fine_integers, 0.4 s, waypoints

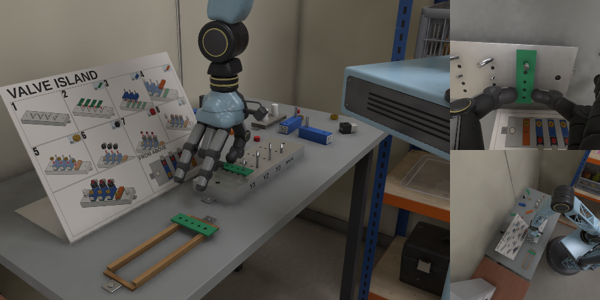R 416 344 44, 0 0 -100, -48 88 1, 20, tips 0 -24 158, 30 117 163, 0 20 160, -30 117 163. Base. Camera -406 702 460, 84 -37 -39, -40 -91 -1
41584,34379,4406,7817,-30393,-72,2026,0,-2389,15779,3034,11652,16347,0,1967,16034,-3034,11651,16347,0,0,0

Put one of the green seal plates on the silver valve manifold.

41546,34375,3463,7819,-30396,-77,1627,0,-2230,15712,3034,11620,16371,0,1727,15945,-3034,11620,16371,20,0,-1
